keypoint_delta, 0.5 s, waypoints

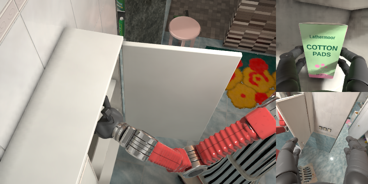R 582 675 898, -87 48 -8, -14 -10 99, 126, tips 18 -74 147, 18 74 147, -18 74 147, -18 -74 147. L -164 780 437, -79 14 60, 60 -1 80, 68, tips 18 43 147, 18 -41 147, -18 -42 146, -18 43 147. Camera 1093, 1 84 54, 100 -2 0

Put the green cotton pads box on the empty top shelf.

R501500500 L487514503490499487509499511t500487499i500521497m500520497r500478497
